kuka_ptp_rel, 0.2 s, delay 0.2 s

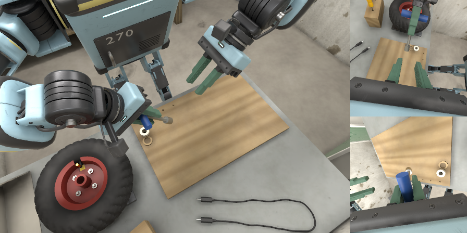R joints 108 48 -71 118 105 -71 69, 433 -90 195, 0 58 -81, 0 -81 -58, 17. L joints 114 43 -73 118 108 -63 -16, 426 38 234, 0 -67 -74, -100 0 0, 30. Torso joints 422. Base. Camera 675 -144 620, -44 21 -87, 48 87 -3

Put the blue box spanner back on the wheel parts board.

R: PTP_REL {A1 -0.66, A2 -0.08, A3 0.17, A4 0.03, A5 0.21, A6 1.01, A7 -0.30}
R: GRIP(0.5)
